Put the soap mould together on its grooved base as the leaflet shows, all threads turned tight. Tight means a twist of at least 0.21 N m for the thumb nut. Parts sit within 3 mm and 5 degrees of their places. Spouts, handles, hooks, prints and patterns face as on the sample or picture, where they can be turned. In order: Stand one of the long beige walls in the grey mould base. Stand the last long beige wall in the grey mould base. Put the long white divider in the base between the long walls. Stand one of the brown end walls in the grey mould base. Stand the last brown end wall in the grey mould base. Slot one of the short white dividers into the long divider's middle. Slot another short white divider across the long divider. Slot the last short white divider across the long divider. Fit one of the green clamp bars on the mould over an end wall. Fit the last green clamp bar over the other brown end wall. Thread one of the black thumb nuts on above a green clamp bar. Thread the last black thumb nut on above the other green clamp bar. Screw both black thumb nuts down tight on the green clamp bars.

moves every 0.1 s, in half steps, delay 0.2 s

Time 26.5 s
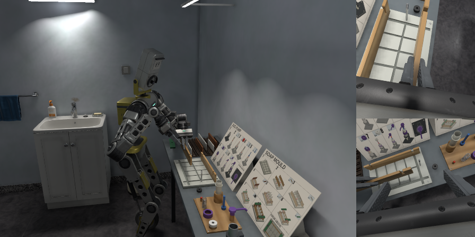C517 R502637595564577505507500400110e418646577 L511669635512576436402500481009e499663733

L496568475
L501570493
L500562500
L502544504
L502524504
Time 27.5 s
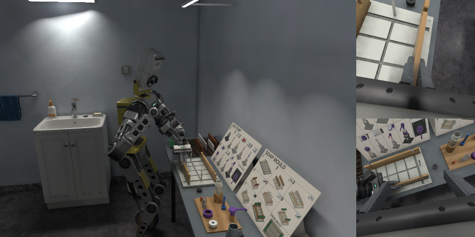C517 R502637595564577505507500400110e419646577 L509690622512576436402500481009e498663728

L500510500
L498514501
L498516501
hold
L500504500
hold
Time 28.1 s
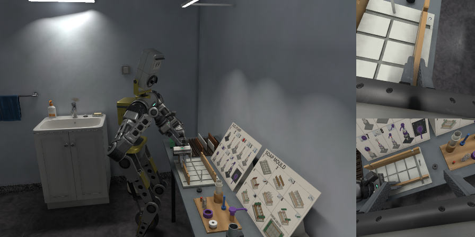C517 R502637595564577505507500400110e419646577 L509692622513576436402500481010e497663728

hold
L500504500502500499515
hold
hold
hold
L500486500
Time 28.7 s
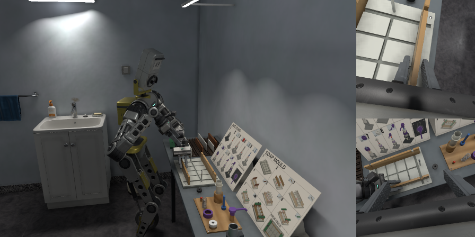C517 R502637595564577505507500400110e419646577 L509693622513576436402501481024e497664728

L500466500
L502444508
L506424521
L515432544
L526460574
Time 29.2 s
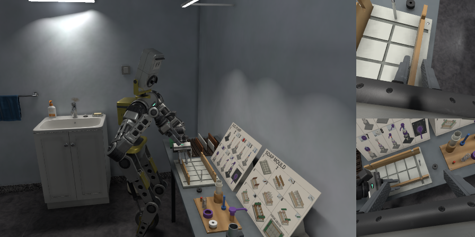C517 R502637595564577505507500400110e419646577 L509681624513576436402501481024e500660728

L532486594
L533498600498500501500
L533502600
L534502602
L533502600e491500597
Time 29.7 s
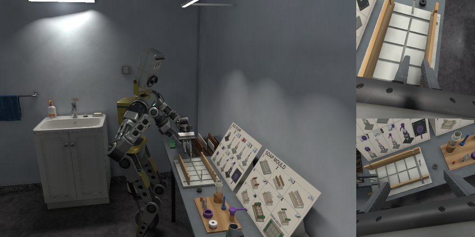C517 R502637595564577505507500400110e419646577 L517676648513575436402501481024e505661750

L533502600e483496596
L533500600
L533500600
L533500600498500501500
L533502600
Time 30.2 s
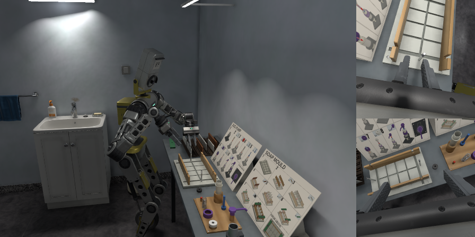C517 R502637595564577505507500400110e418646577 L526676676513575436402501481024e501658777

L534500599
L534500597
L533500600
L533502600
L533502600
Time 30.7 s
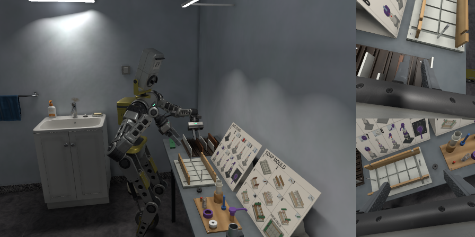C517 R502637595564577505507500400110e418646577 L535676703513575435402500481024e491649800

L533502600500500500500
L531504596
L531514592
L524524573
L515530542499500498500
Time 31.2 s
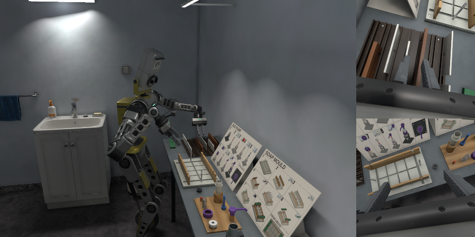C517 R502637595564577505507500400110e418646577 L544677730513575435402500481024e482639812

L505528515
hold
L500504500
L500500500
hold
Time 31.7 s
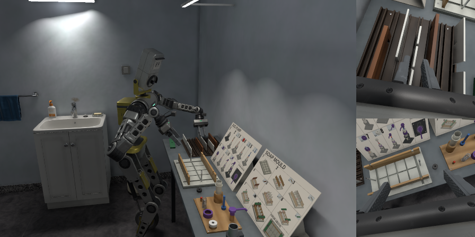C517 R502637595564577505507500400110e418646577 L546682736513574434402501481024e480639813

L500506500
L499520498
L501534497
L502544499499500503500
L500542500
L499532498500500500500
L500520500
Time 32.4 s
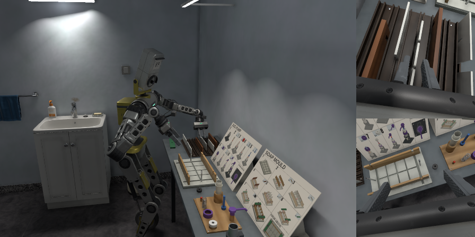C517 R502637595564577505507500400110e418646577 L546690736512574434402499481024e479643811

hold
hold
hold
L500498500500500500476
hold
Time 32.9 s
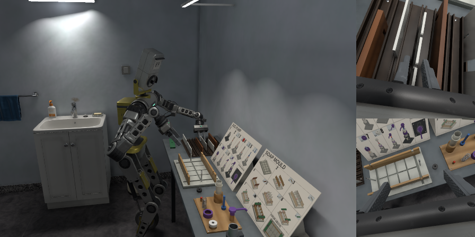C517 R502637595564577505507500400110e418646577 L546694736513574434402500481024e479644811

L500500500
hold
L500488500
L500466500
L500436500
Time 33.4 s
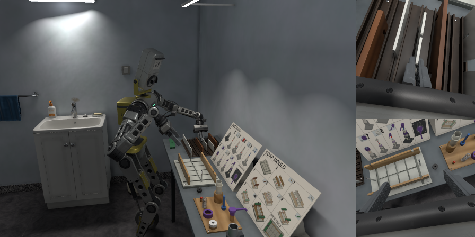C517 R502637595564577505507500400110e418646577 L546693736513574434402500481004e479643811

L500410500
L498400487
L494406462
L490430436
L486464411
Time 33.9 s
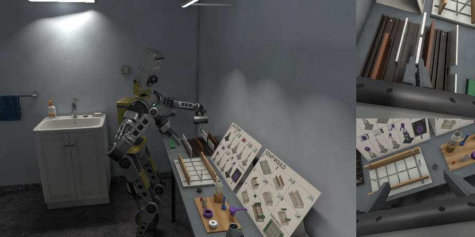C517 R502637595564577505507500400110e418646577 L545670732513574434402500481004e482637813

L483486395
L483496390
L483500390
L482500393
L482500393
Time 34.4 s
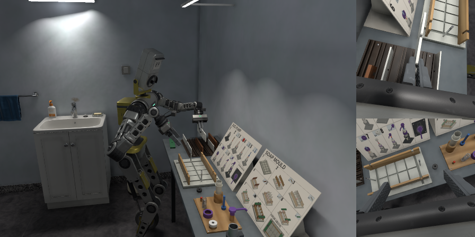C517 R502637595564577505507500400110e418646577 L541666704512574434402500481004e496645798

L482500393
L483498392
L483498392
L482500393
L482500393
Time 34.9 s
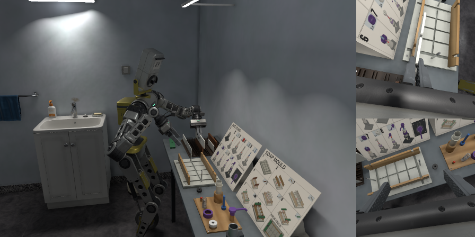C517 R502637595564577505507500400110e418646577 L537665677512574434402500481004e506650780

L482498393
L482500393
L482500393
L482502393
L484514403
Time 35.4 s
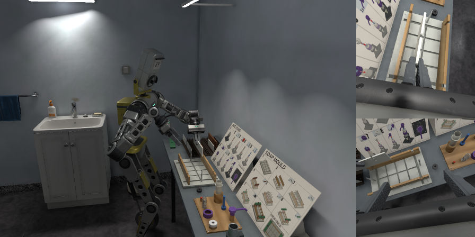C517 R502637595564577504507500400110e418646577 L531666645512574434402500481004e513650747

L487536417
L492556444
L497570472
L501574493
L500570500
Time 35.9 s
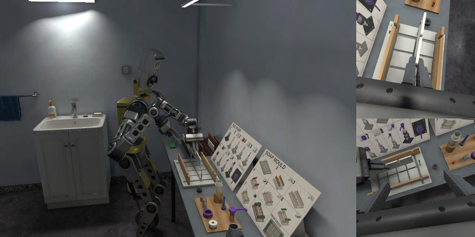C517 R502637595564577505507500400110e418646577 L528677625513574434402500481004e509651731

L501556502
L501536502
L501516502
L499506503
hold
